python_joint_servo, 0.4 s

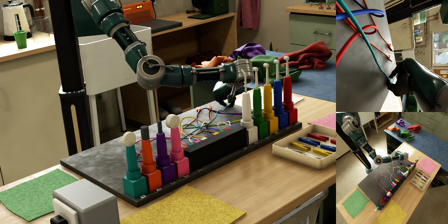R joints 29 36 -22 66 90 -101 -151, 502 -220 31, 31 49 -82, -82 57 3, 2, tips 15 35 123, 16 59 124, 7 45 62, -10 42 56, -22 42 51. Torso joints 783. Base. Camera 155 -2103 710, 6 94 -34, 99 -9 -8
arm.servo_j([0.512, 0.625, -0.376, 1.147, 1.565, -1.766, -2.644])
arm.gripper.move(0.002)
arm.move_thumb(0.015, 0.035, 0.123)
arm.move_index(0.016, 0.059, 0.124)
arm.move_middle(0.007, 0.045, 0.062)
arm.move_ring(-0.010, 0.042, 0.056)
arm.move_little(-0.022, 0.042, 0.051)
torso.move(0.783)
base.move(0.000, 0.000, 0.000)

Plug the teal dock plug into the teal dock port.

arm.servo_j([0.516, 0.620, -0.379, 1.143, 1.562, -1.764, -2.642])
arm.gripper.move(0.000)
arm.move_thumb(0.016, 0.038, 0.123)
arm.move_index(0.016, 0.056, 0.124)
arm.move_middle(0.006, 0.043, 0.072)
arm.move_ring(-0.010, 0.040, 0.065)
arm.move_little(-0.021, 0.039, 0.059)
